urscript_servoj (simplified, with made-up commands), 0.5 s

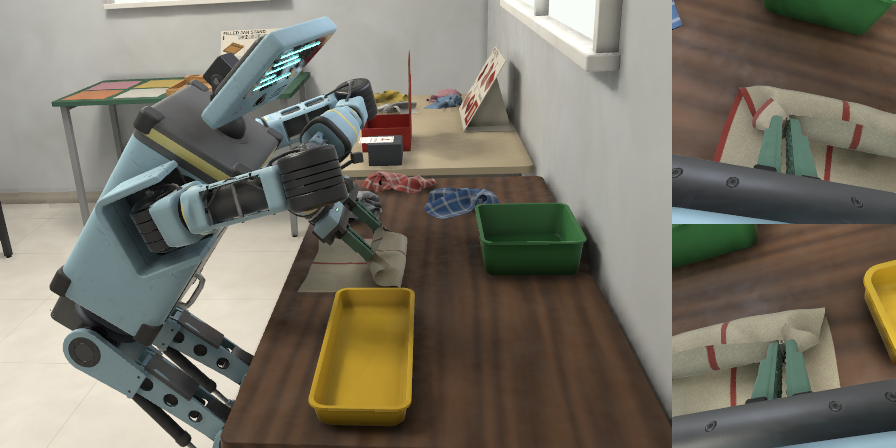R joints 146 23 -106 141 58 -92 120, 439 -79 66, 69 0 -72, 0 -100 0, 6. L joints 142 26 -102 141 56 -94 116, 443 85 67, 69 0 -72, -1 -100 -1, 7. Torso joints 271. Base. Camera 569 -1430 645, -13 93 -35, 99 12 -6
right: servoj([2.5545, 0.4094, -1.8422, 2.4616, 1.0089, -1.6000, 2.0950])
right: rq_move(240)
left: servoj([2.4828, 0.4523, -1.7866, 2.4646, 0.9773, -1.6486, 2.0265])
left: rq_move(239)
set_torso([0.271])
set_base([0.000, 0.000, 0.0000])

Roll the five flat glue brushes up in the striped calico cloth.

right: servoj([2.5162, 0.3955, -1.8858, 2.4641, 0.9676, -1.5856, 2.1269])
right: rq_move(245)
left: servoj([2.4573, 0.4406, -1.8439, 2.4691, 0.9362, -1.6240, 2.0639])
left: rq_move(243)
set_torso([0.265])
